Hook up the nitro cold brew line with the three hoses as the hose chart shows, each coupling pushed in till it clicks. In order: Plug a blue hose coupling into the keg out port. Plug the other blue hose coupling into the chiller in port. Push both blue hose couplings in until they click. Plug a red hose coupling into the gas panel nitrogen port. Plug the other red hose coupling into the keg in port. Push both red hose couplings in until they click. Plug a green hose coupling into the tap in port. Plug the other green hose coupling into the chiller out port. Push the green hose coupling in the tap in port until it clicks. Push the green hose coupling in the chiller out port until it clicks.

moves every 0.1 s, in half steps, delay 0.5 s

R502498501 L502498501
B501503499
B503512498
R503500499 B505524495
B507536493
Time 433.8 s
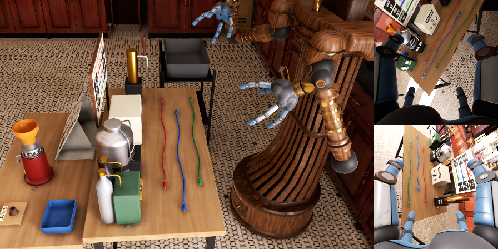C537 R542687723451551429415491553195t500390679i609500679m500609679r391500679e592738827 L583705558430565529533493594195t500610679i610500679m500390679r390500679e679751529

B509546491
B511553490
B513557489
B513559488
B513559488
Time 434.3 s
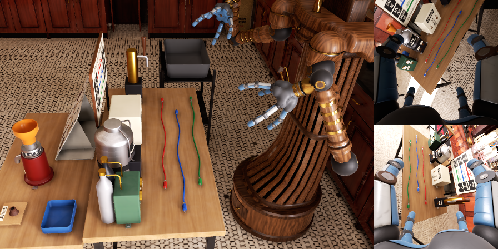C537 R542687717450551430416492554195t500390679i609500679m500609679r391500679e594738818 L581704551430565530534493594195t500610679i610500679m500390679r390500679e677751519

B512557488
B511553490
B509546491
B508536493
B505525495
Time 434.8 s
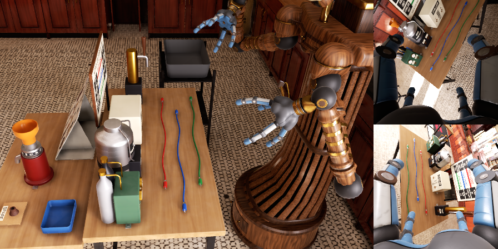C537 R543687689447551432419491557195t500390679i609500679m500609679r391500679e599738789 L574705522432565533538492592195t500610679i610500679m500390679r390500679e669751487

B503513497
hold
hold
hold
hold
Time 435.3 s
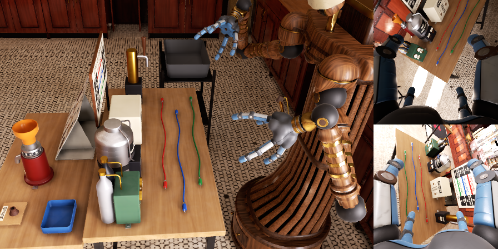C537 R542687669445551434420491560195t500390679i609500679m500609679r391500679e602738768 L569705501433565536541492591195t500610679i610500679m500390679r390500679e662751464

hold
hold
hold
L503498503
hold
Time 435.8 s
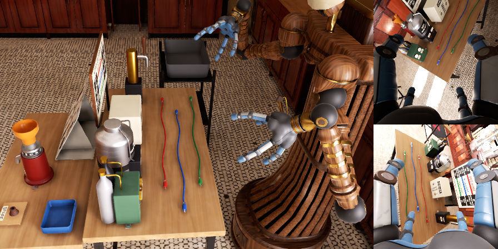C537 R542687670445551434421491560195t500390679i609500679m500609679r391500679e602738768 L568704501433565536541493591195t500610679i610500679m500390679r390500679e661751463

hold
R502500501504496499500t500505500i495500500m500495500r505500500 L498504499495508497500t500494500i494500500m500506500r506500500
R500502500509492498500t500511500i489500500m500489500r511500500 L492510500489516493500t500489500i489500500m500511500r511500500
R499504498513486497500t500511500i489500500m500489500r511500500 L485516500484524491500t500489500i488500500m500512500r512500500
R497506497516480496500t500509500i489500500m500489500r511500500 L484518500482532489500t500491500i489500500m500511500r511500500e482460474
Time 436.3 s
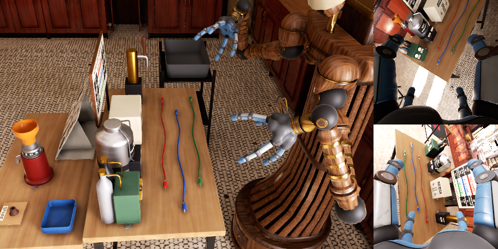C537 R542687669445551434420491560195t500390679i609500679m500609679r391500679e602738767 L568705501433565536541492591195t500610679i610500679m500390679r390500679e661751463

R496508499518478495500t500506500i489500500m500489500r511500500 L485518500480536488500t500494500i489500500m500511500r511500500e504436464
R496510499518478496500t500505500i489500500m500489500r511500500 L488518499480536488500t500495500i489500500m500511500r511500500e513424460
R499512496518476496500t500506500i489500500m500489500r511500500 L490516499484538491500t500494500i489500500m500511500r511500500e503432468
R497514495518474496500t500507500i489500500m500489500r511500500 L490514499486538492500t500493500i489500500m500511500r511500500e495436472
R493516494518472496500t500508500i489500500m500489500r511500500 L488514497486538492500t500492500i489500500m500511500r511500500e488434474
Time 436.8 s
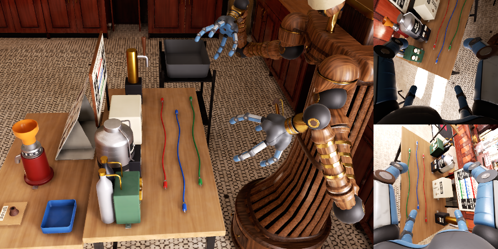C537 R542688668453558434414488550173t500403679i596500679m500596679r404500679e598734768 L565708501444573540557499582173t500597679i596500679m500404679r404500679e657745459

R493518494518472496500t500508500i489500500m500489500r511500500 L488512497486538492500t500492500i488500500m500512500r512500500e488430474
R493520494518472496500t500509500i489500500m500489500r511500500e484458506 L490512499488540492500t500491500i488500500m500512500r512500500e492420475
R495524495518470496500t500509500i489500500m500489500r511500500e492450514 L494510500489540493500t500491500i488500500m500512500r512500500e494414478
R495526495517468498500t500509500i488500500m500488500r512500500e492446514 L496510499489540495500t500491500i488500500m500512500r512500500e490412483
R491528494517466498500t500509500i488500500m500488500r512500500e484450506 L492510498489540495500t500491500i488500500m500512500r512500500e483412485
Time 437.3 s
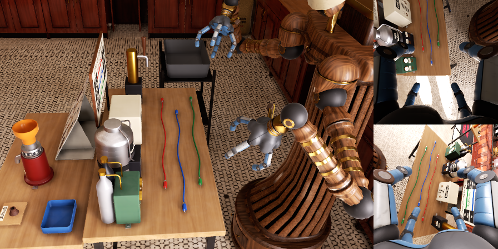C537 R541693667471571435405484525145t500414679i579500679m500579679r421500679e590727767 L562714500468584544583503556145t500586679i578500679m500422679r422500679e658727450

R491530495518464496500t500510500i488500500m500488500r512500500e481444503 L492510498489540495500t500489500i488500500m500512500r512500500e478410490
R489536493518464496500t500512500i487500500m500487500r513500500e476448498 L492512498489540495500t500488500i488500500m500513500r512500500e474410495
R489536493518462496500t500512500i487500500m500487500r513500500e476444498 L492512498489538495500t500488500i487500500m500513500r513500500e466422495
R489538495518462496500t500513500i487500500m500487500r513500500e476432496 L494510500489538493500t500487500i487500500m500513500r513500500e460430504
R489540495518462496500t500513499i487500499m500487499r513500499e472436490 L494512500488538492500t500487500i487500500m500513500r513500500e459420506
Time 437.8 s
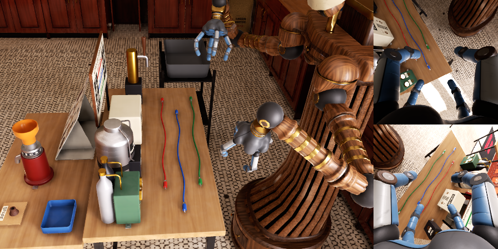C537 R539700665492581443401485492113t500429679i561500679m500561679r439500679e586715769 L560718500491590543598501519112t500571679i560500679m500440679r440500679e655703445

R489540495516462496500t500513499i487500499m500487499r513500499e467442483 L491514502487538494500t500487500i487500500m500513500r513500500e456414511
R488540499516462494500t500513500i494500500m500494500r506500500e466436480 L491514504487536494500t500487500i494500500m500506500r506500500e457412515
R487542501516462494500t500512500i495500500m500495500r505500500e467426477 L489516503487536494500t500487499i495500499m500505499r505500499e450430517
R487544501516462494500t500511500i496500500m500496500r504500500e464424472 L486516505488536492500t500497499i494500498m500506498r506500498e442436522
R485544500516462494500t500506498i487500496m500488496r512500496e458442464 L486518505488536492500t500490495i480500491m500520491r520500491e438450523
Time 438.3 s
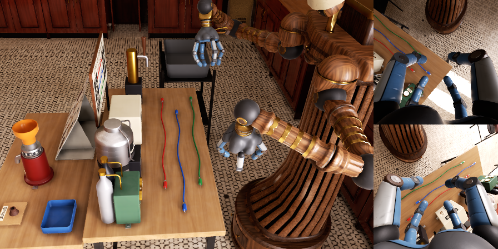C537 R536711664514590458411493455074t500449679i542500679m500542679r458500679e579698768 L558722498512594533598494481072t500551679i541500679m500459679r459500679e647681444

R485544500514460493500t500501500i498500500m500498500r502500500e456448457 L482520505486534492500t500496500i499500500m500500501r501500500e432476521
R485546502514460493500t500503499i496500499m500496499r504500499e457440453 L479524507486534492500t500499502m500494503e428492522
R484544504516462494500t500512496i487500494m500487494r513500494e458434447 L477526510488536492500t500501502e428470530
R483544508516462494500t500499501i502500501m500502501r498500501e457440443 L476528512488538492500t500499501i504500502m500496501r496500502e426466536
R483544510514462493500t500497502i507500503m500507503r493500503e456458440 L474530514486538490500e420490534
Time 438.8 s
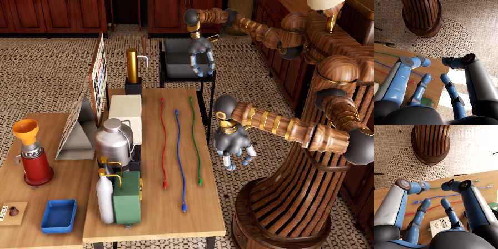C537 R532724664532593481434507425044t500467678i530500678m500530678r470500678e570681760 L555727498527595515584484449042t500535677i526500676m500474676r474500676e633662449

R481546509514462493500e455468436 L469534514486536490500t500499500e416510533
R478546511516460494500e455486438 L465538515488538491500e418516536
R478546511516460494500i502500500e457490437 L463542515489540489500e418502544
R480546511514460493500e461486436 L462544517491540489500e417490554
R479546515512462495500e464496441 L460544516491540489500e422504551
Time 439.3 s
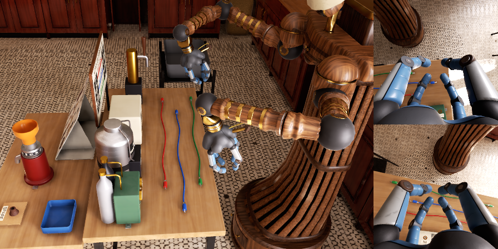C537 R528737666542590508468523408039t500469678i527500677m500527677r473500677e559666746 L548735500538592492560470426044t500532679i531500679m500468679r469500679e613657456

R477546515512462495500e469494440 L459546514491540489500e425526546
R475544514514462495500e469496440 L458550516492540490500e427516555
R475544514513462497500e472512449 L460552512492540490500e432504558
R475546516511464497500e474524460 L460550510492542490500e440516554
R473546515509464496500e477528463 L460552510494542490500e447532544
